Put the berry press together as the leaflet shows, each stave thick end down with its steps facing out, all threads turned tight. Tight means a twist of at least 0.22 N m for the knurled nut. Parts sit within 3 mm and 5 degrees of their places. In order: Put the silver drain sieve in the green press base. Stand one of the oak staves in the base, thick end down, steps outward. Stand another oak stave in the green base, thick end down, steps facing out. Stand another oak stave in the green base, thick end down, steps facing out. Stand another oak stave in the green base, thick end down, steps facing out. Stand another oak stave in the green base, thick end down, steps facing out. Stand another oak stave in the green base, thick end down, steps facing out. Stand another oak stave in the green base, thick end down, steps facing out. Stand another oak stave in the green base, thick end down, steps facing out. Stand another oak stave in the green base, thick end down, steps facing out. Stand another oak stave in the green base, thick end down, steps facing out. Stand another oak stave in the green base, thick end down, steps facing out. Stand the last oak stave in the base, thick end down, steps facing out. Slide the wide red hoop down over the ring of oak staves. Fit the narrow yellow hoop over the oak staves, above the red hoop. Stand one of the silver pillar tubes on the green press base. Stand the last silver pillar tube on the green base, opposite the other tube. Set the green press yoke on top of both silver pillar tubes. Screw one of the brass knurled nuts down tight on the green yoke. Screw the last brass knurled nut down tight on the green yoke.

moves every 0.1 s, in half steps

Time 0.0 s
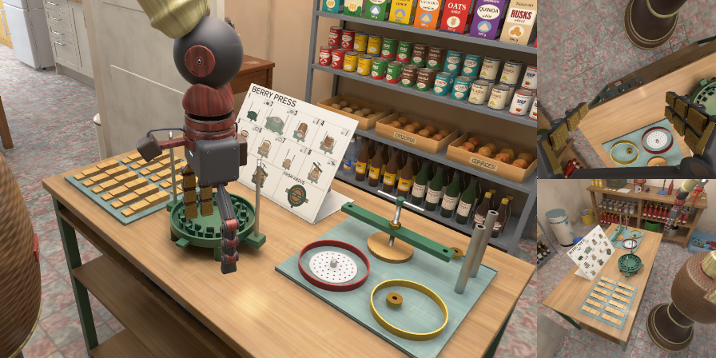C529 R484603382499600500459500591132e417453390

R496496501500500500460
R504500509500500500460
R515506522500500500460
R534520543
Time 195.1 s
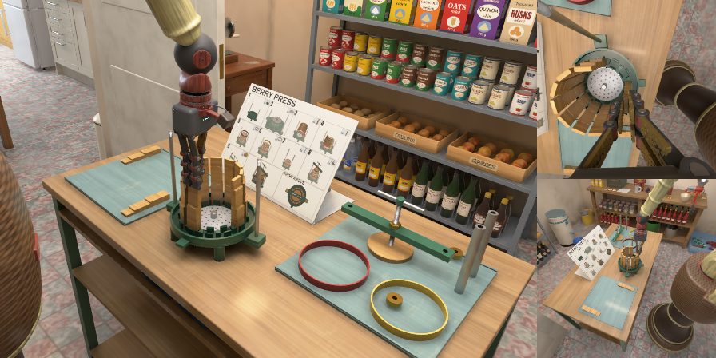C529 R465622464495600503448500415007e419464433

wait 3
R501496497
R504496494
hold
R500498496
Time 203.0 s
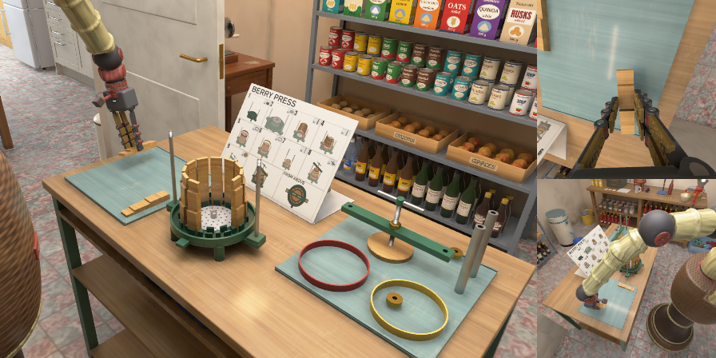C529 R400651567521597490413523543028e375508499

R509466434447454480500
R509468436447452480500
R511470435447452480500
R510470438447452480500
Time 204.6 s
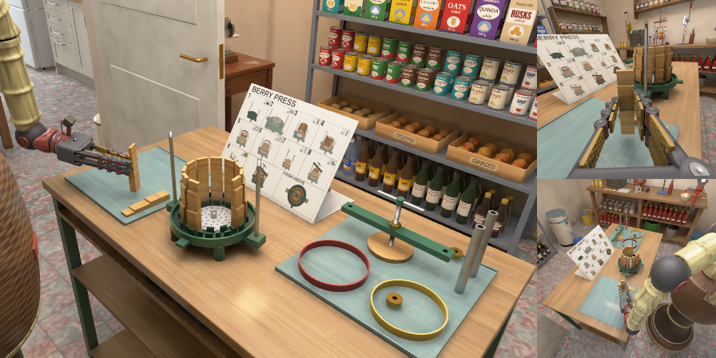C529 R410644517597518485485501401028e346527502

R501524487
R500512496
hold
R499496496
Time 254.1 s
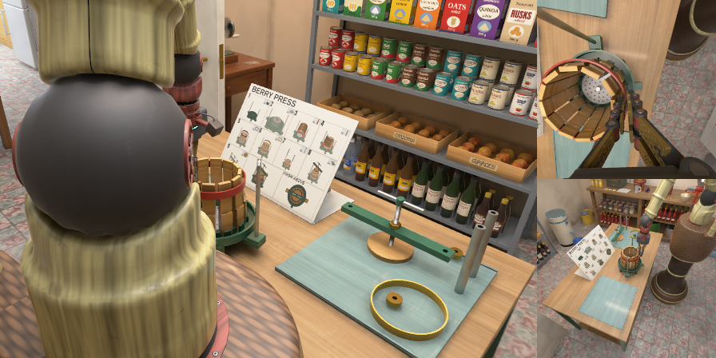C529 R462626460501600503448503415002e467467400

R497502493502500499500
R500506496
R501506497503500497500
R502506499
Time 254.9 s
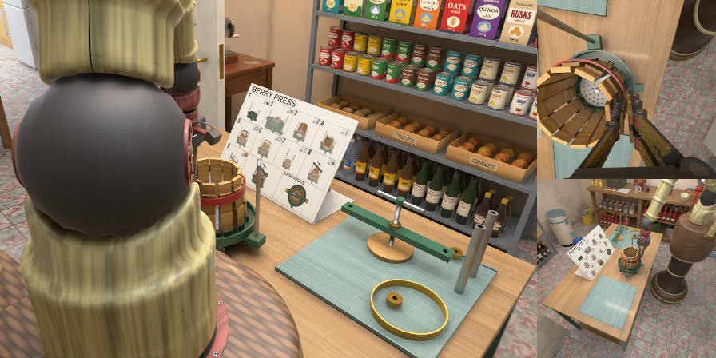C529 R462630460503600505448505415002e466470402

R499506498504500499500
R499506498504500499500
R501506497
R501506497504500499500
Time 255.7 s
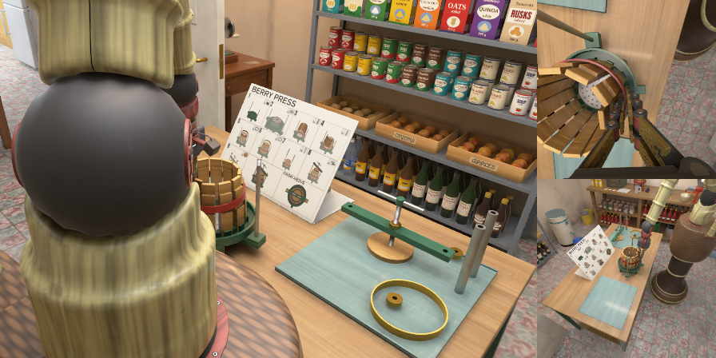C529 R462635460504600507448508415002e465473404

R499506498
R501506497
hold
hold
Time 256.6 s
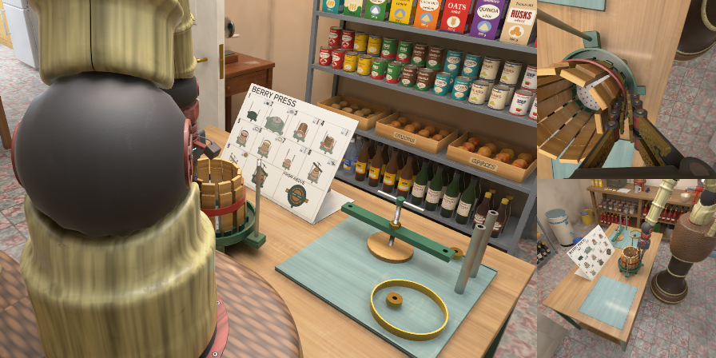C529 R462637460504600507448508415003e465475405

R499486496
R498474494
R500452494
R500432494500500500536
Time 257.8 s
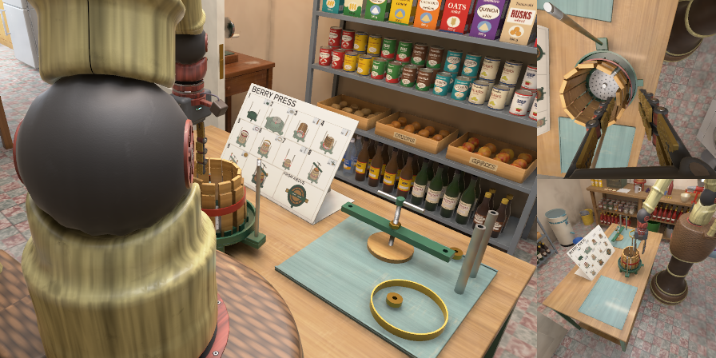C529 R464617463500600500448500414046e468464398

R500512496
R500530496
R501550497
R500562500
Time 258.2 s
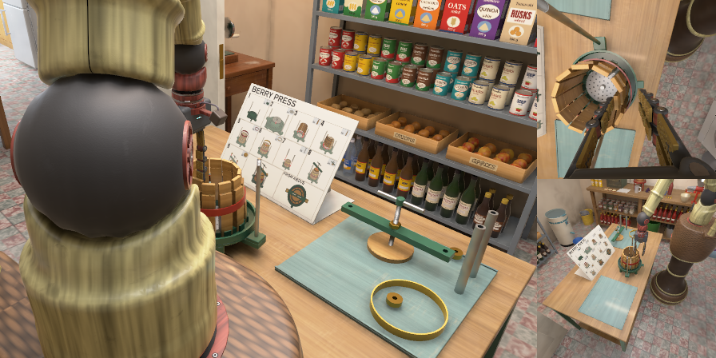C529 R464624463500600500448500414046e468468402

R501562497
R500552496
R500534496
R500520496
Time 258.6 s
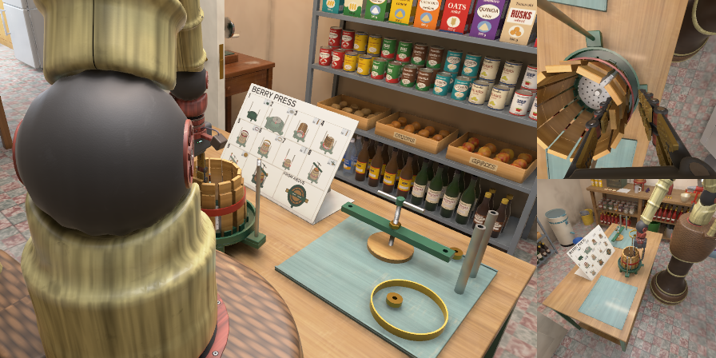C529 R464636463500600500448500415046e467476408

R500508496
hold
hold
R499496498500500500462
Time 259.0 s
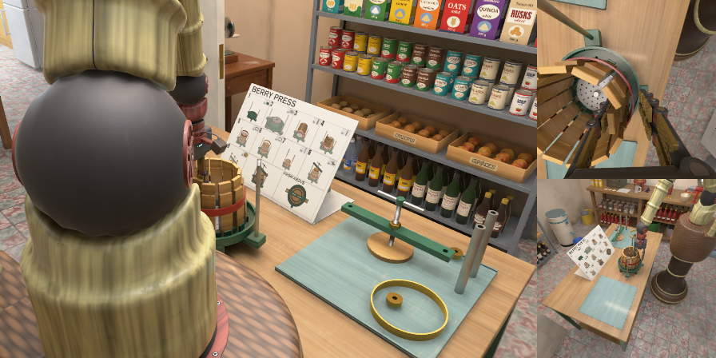C529 R464637463500600500448500415046e467477408

hold
R501496497
hold
hold
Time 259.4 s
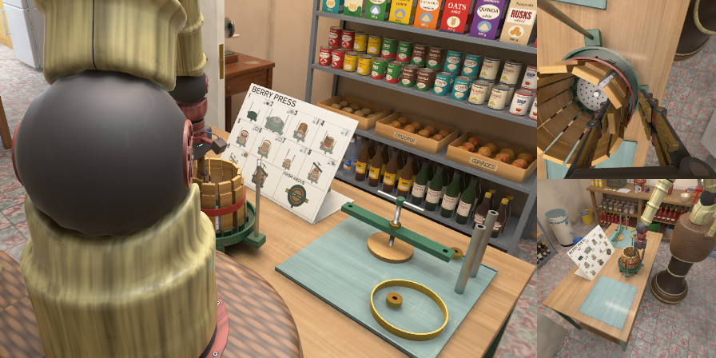C529 R464637463500600500448500414042e467477408

hold
hold
hold
hold
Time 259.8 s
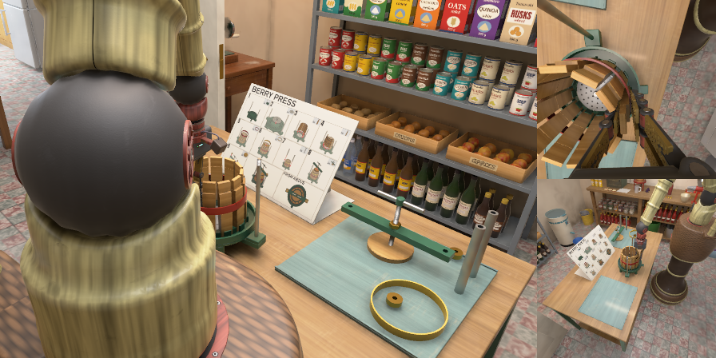C529 R464637463500600500448500415016e467477408

hold
hold
hold
hold
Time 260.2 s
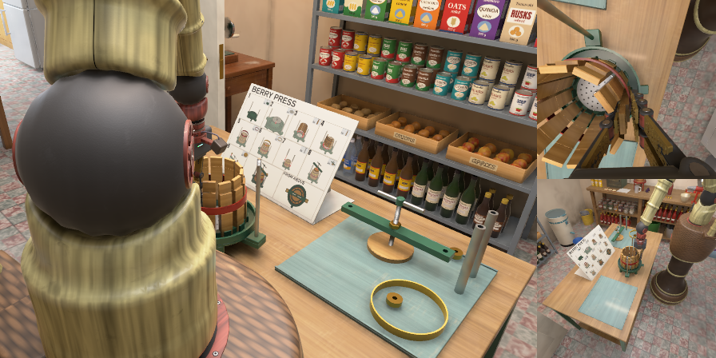C529 R464637463500600500448500415016e467477408

hold
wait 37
R499494496
R498492494502500499500
R498490494504500499500
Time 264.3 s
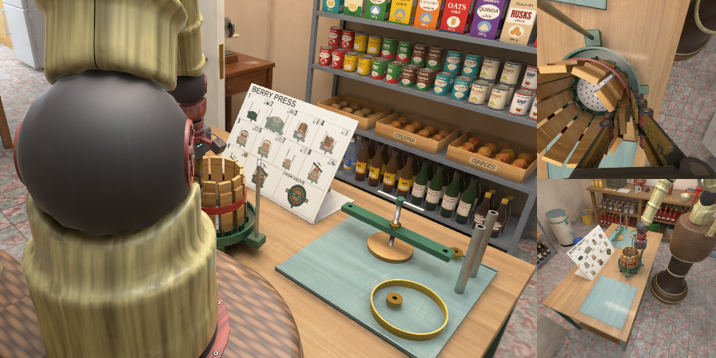C529 R463637463501600501448502415016e467477408

R498490494
R500490496502500499500
R500492496
R501494497498498501500
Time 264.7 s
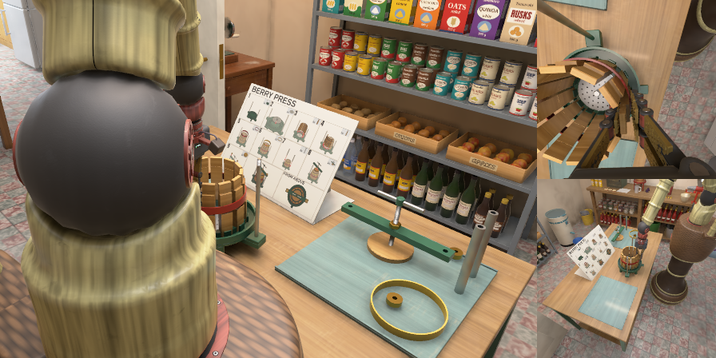C529 R463637463502600503448503415016e466476407

R502498499
R502500499497500503500
R502500499497500503511
hold
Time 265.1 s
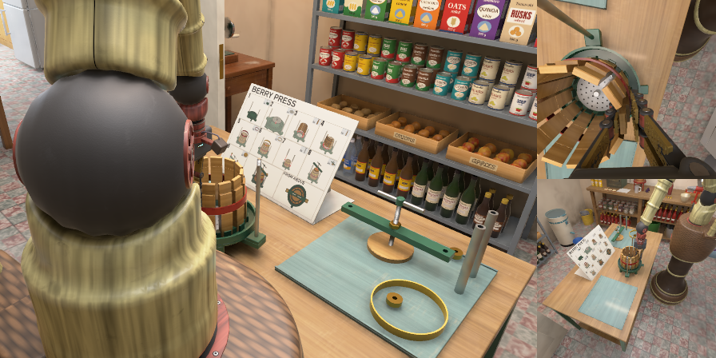C529 R464637463500600500449500414016e467477408

hold
hold
hold
hold
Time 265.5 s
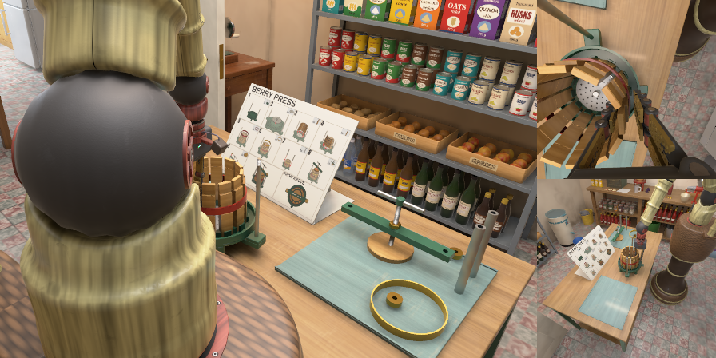C529 R464638463500600500449500414027e467477408

R499494498
R501476497
R501454497
R501430497
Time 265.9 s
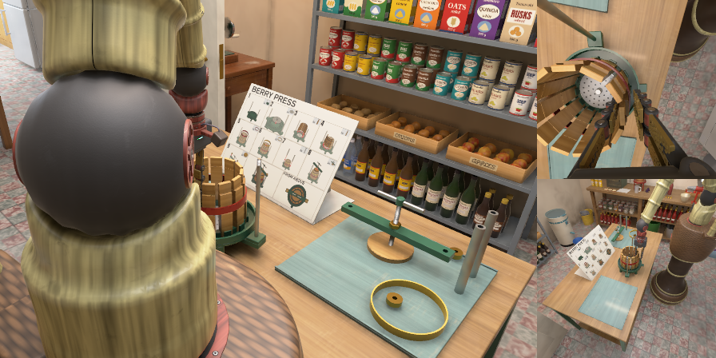C529 R464631463500600500449500414027e468474406

R500416496
R499422498
R499440498
R499466498
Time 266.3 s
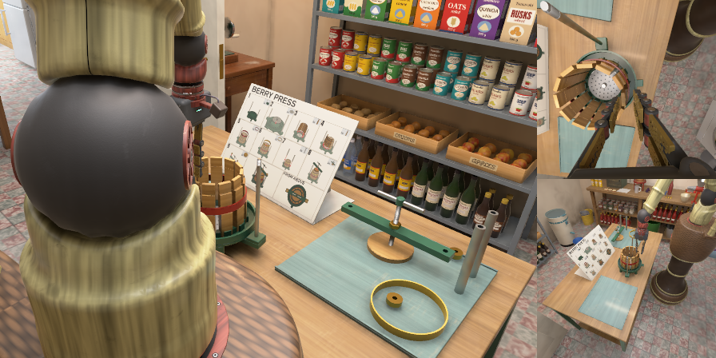C529 R463617463500600501449501414027e468464398

hold
R502496499
hold
hold
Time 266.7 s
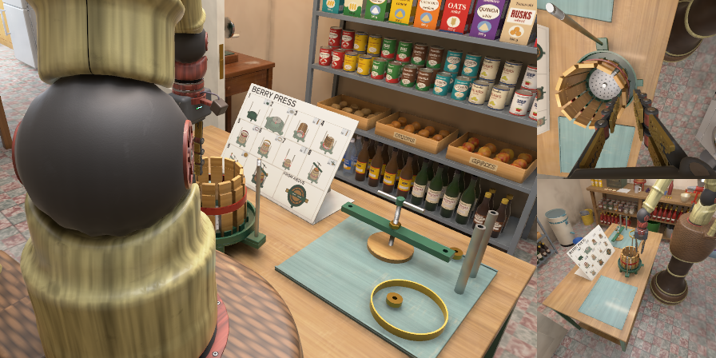C529 R464617463500600500449500414027e468463398

hold
R500496496
R500496496
R500496496
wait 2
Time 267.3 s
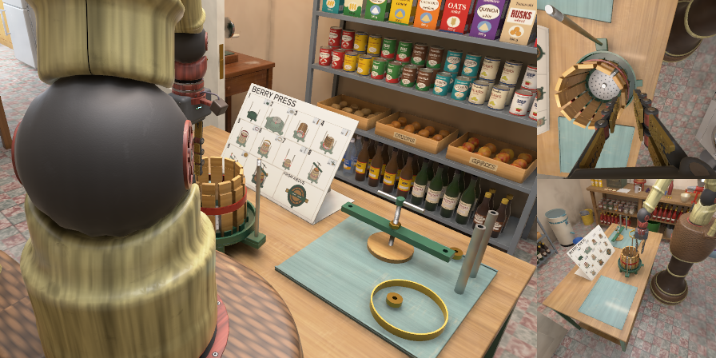C529 R464616463500600500449500414027e468463398

R515492488500500500493
R534490478
R566488459
R591490443
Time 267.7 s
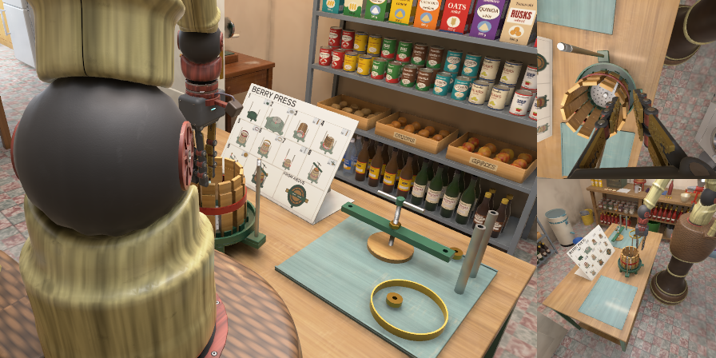C529 R474615457500600500449500414024e472461395

R607494434
R611498433
R611502433
R609508432
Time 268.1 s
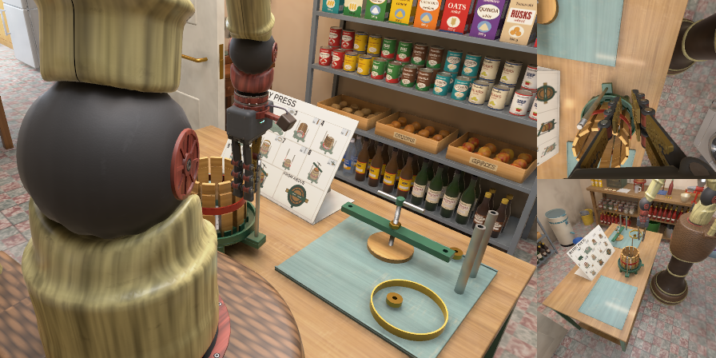C529 R498615443499600501449500414020e485457388

R607516432
R607528434
R604544436
R600556442
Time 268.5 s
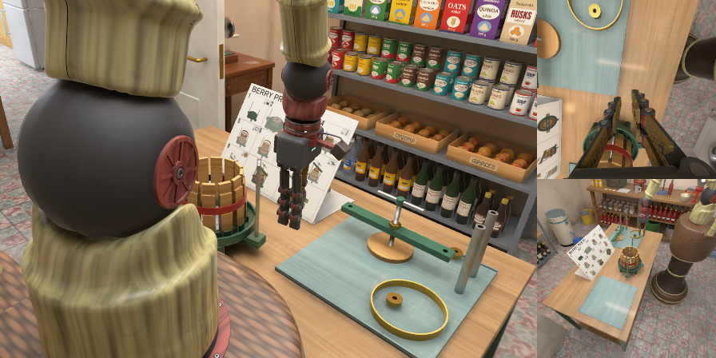C529 R521623429499600501449500414020e499459384

R598562442
R597562440
R599558440
R600554437
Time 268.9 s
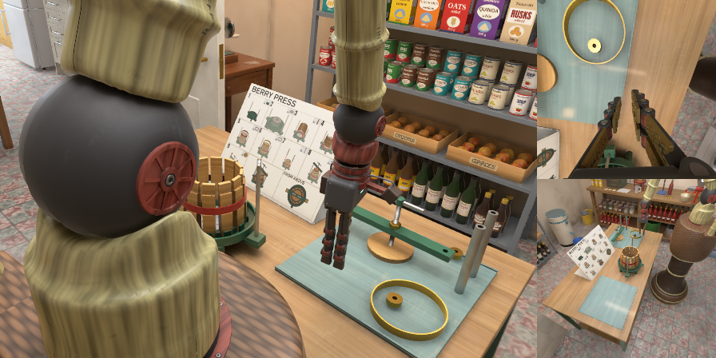C529 R542637417498600500449499414020e517469384

R602548436
R604544436
R597540440
R585536447499502496500
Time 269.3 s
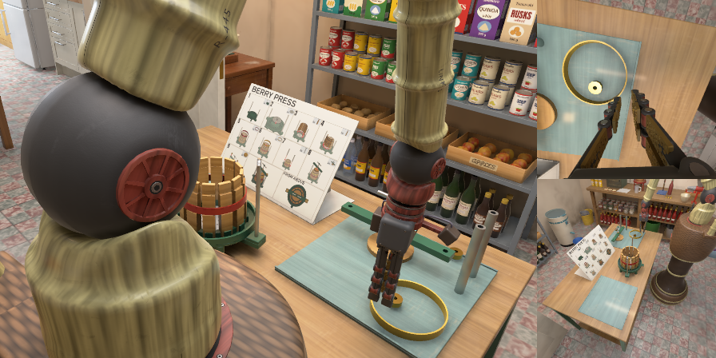C529 R564647404499600501448500414020e534478379

R561526463
R536516477
R515506490
hold
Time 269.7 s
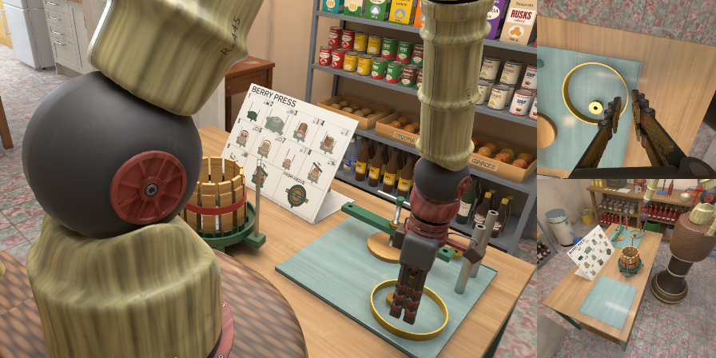C529 R571650400499600500448500415020e540483376

hold
hold
hold
R498498501
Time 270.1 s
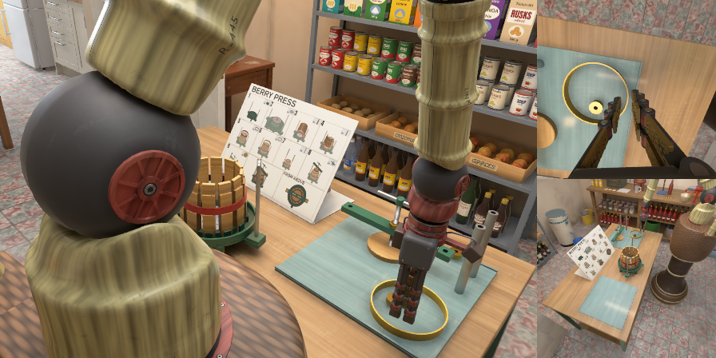C529 R571650400500600500448500415020e540483376

R497498503
hold
hold
hold
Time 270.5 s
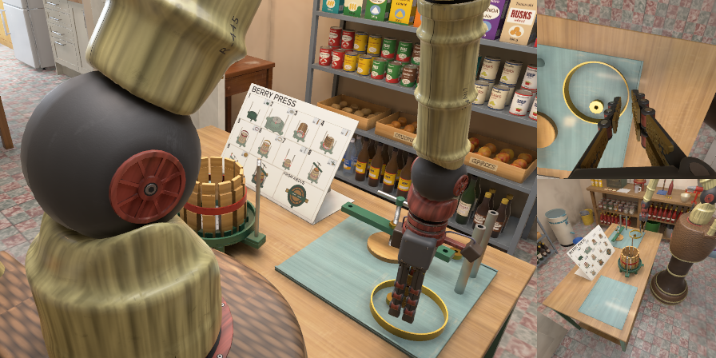C529 R571650401500600500448500415020e540483376

R497514497
R496530495
R495544493
R496546495
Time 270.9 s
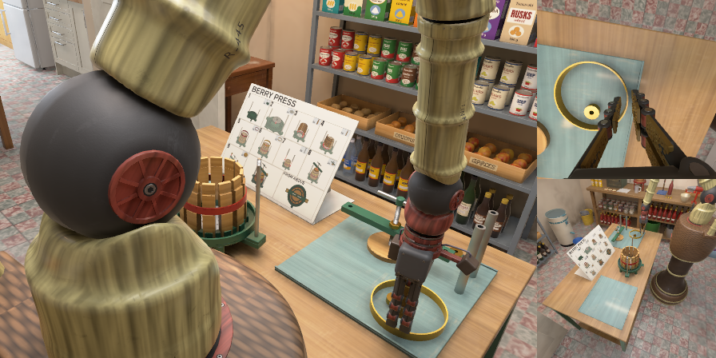C529 R570658400500600500448499415020e542488378

R496538495
R497520499502500499480
R497506499
hold
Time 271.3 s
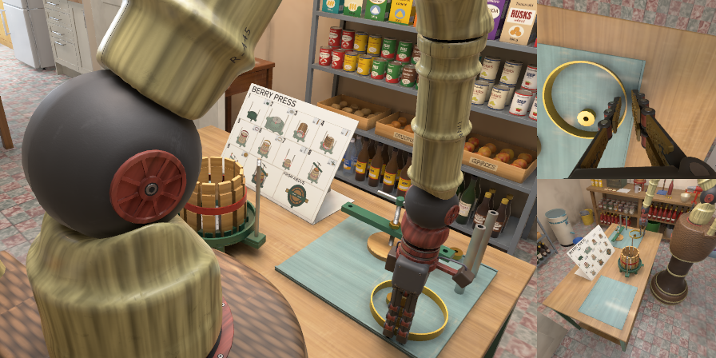C529 R570663400500600500448500415020e544493379

hold
hold
R500498500
hold
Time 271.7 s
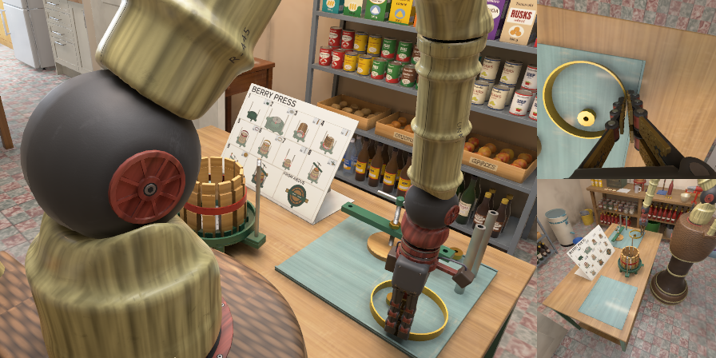C529 R570663400500600500448500415003e544493379

hold
hold
hold
Re510498515
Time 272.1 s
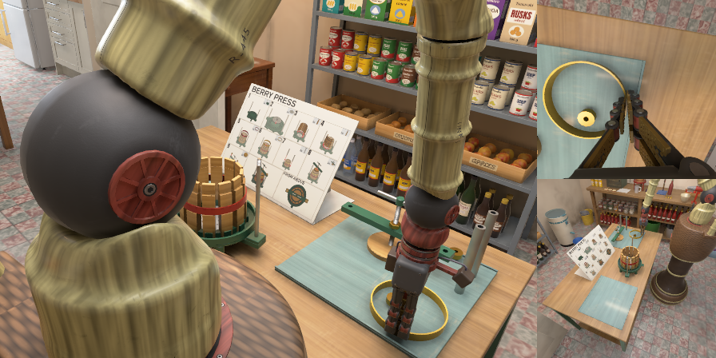C529 R570663400500600500448500415003e545493379

R497490499
R497480499
R500468500
R500460500
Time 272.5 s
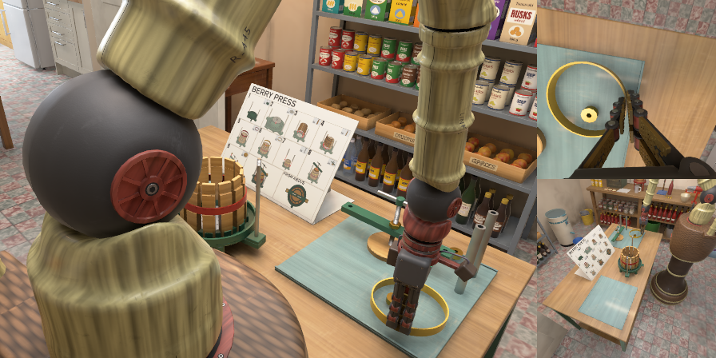C529 R570659400500600500448500415003e544490379

R495456498
R492450501
R484430508
R470410516
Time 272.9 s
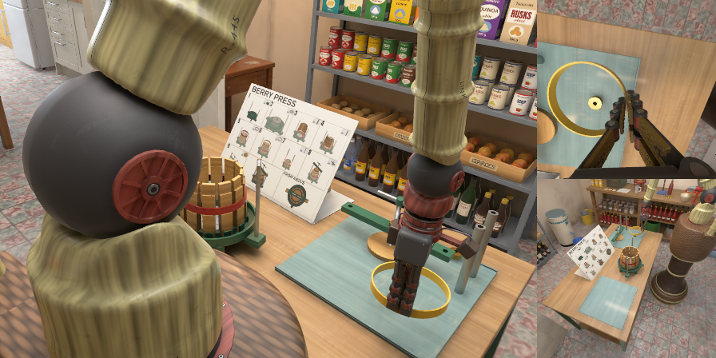C529 R568646401500600500448500415003e539481376

R452396525
R437390536
R428392541
R421400544
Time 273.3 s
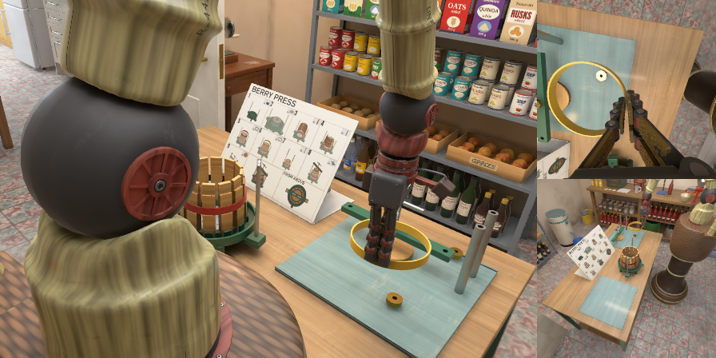C529 R554623409501600500448500415003e522463373

R416406548503500501500
R413410551
R409416553
R405422554
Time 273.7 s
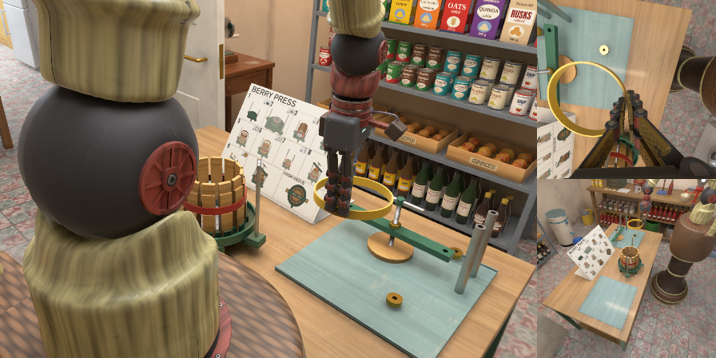C529 R535605420502600501448501415003e504450370

R400430558503498501500
R399434559
R395442561
R393450561
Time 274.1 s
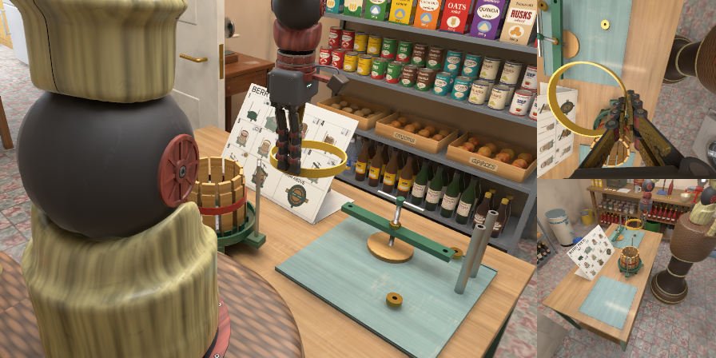C529 R512592434502600501449502414003e489444367

R392458564503500503500
R388466565
R386478566
R386492566503500501500
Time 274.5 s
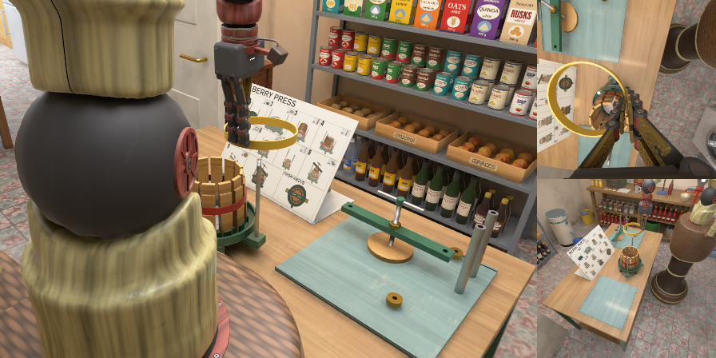C529 R488587448502600501449502414003e479443371

R390512565
R397530560
R414550549
R435564536505500502500
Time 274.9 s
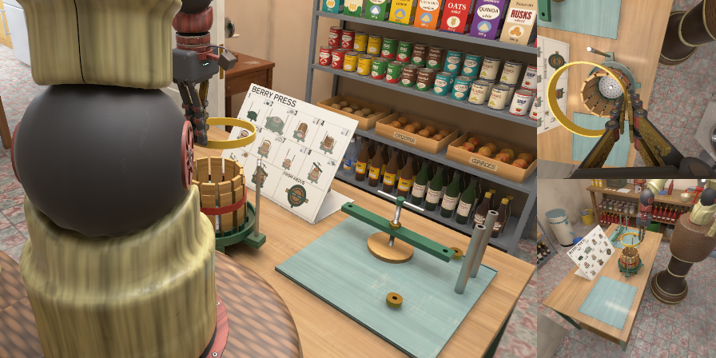C529 R467595461503600501449502414003e471450383

R461568520
R481564507
R494546502
R498528501
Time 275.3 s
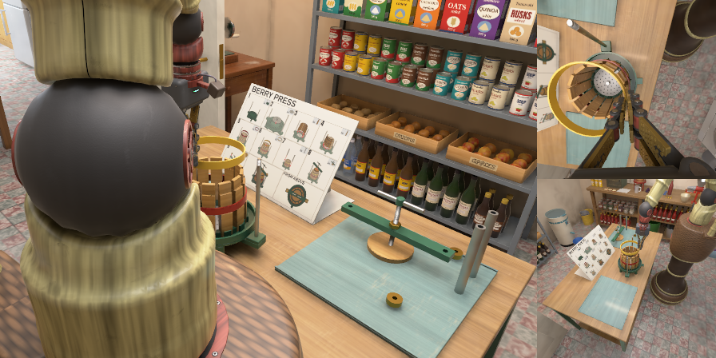C529 R463608463502600503449503414003e468458392

R499514498
R499506496
hold
R501498497
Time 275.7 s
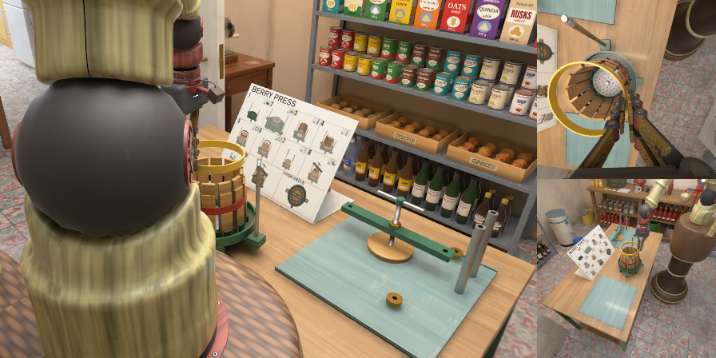C529 R463610463502600503449503414003e467459393

hold
hold
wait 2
R502494495
R502494493
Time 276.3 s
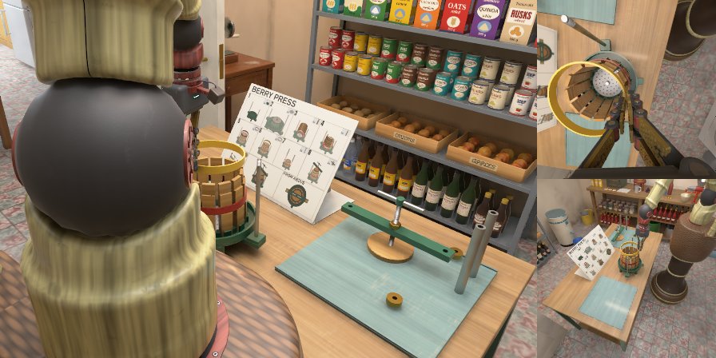C529 R463610463502600503449503414003e468459393

hold
hold
hold
R501496497
R502502499500500500500
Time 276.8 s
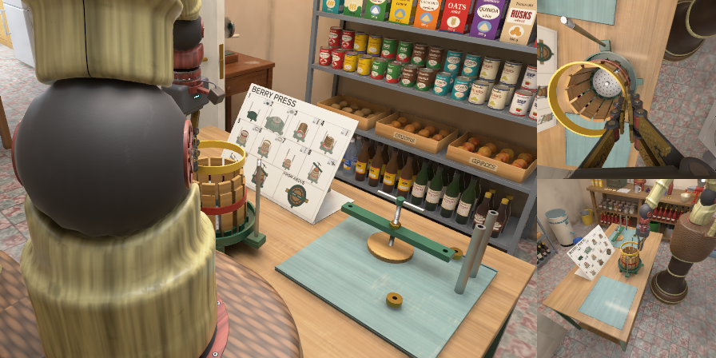C529 R463610463502600503449503414003e468459393

R504506499499500503500
R504506499
R504506499499500503500
R501506497
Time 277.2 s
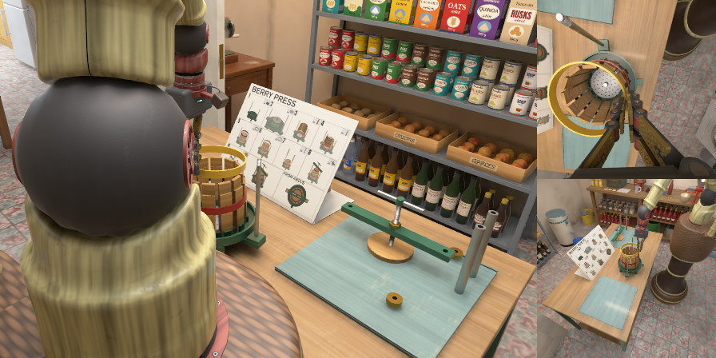C529 R464613463499600501448500414003e469461395

R501506497501500502500
R501506497
R501504497
R499504496
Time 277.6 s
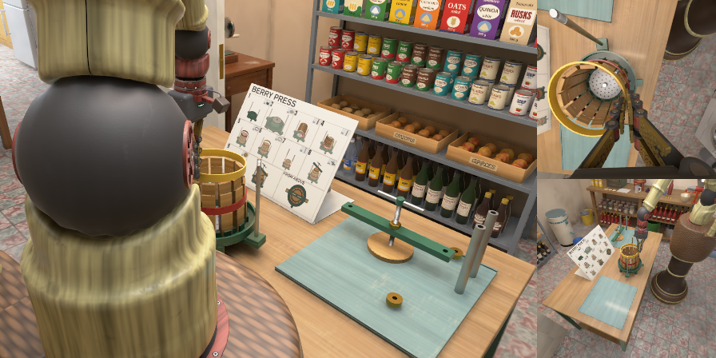C529 R464615463499600501448500414003e469462397

R499504496
R500504494
R500502496
R500502496
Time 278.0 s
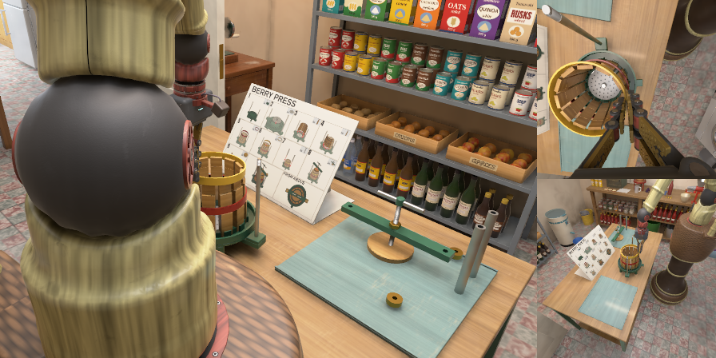C529 R464617463499600501448500414003e469463397

R499504496500500500500
R499506496
R501506497500500500500
R501502497
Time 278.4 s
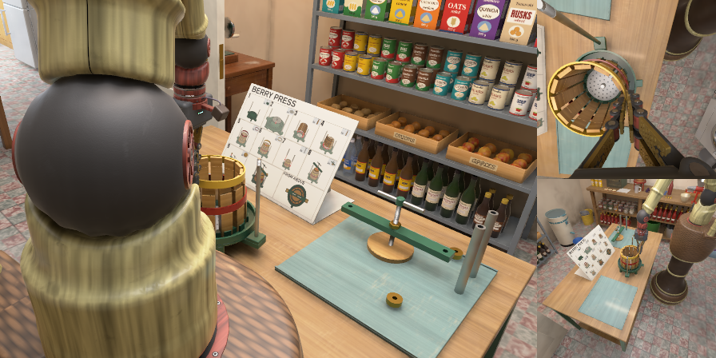C529 R464619463498600500448499414003e469465399

R501500497500500500500
hold
hold
hold
R500496496500500500510
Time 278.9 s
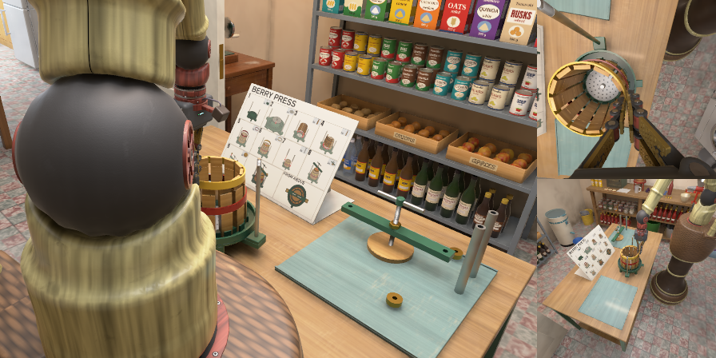C529 R464620463498600499448499414003e469465399

R500496496500500500504
R501496497
hold
hold
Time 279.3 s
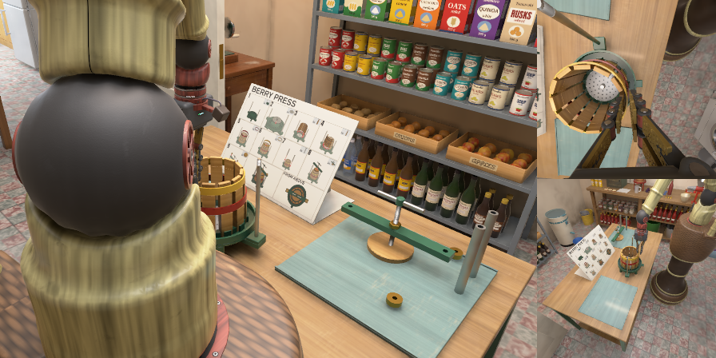C529 R464619463498600499448499414010e469465399

hold
R501494497
R501484497
R500470496500500500520
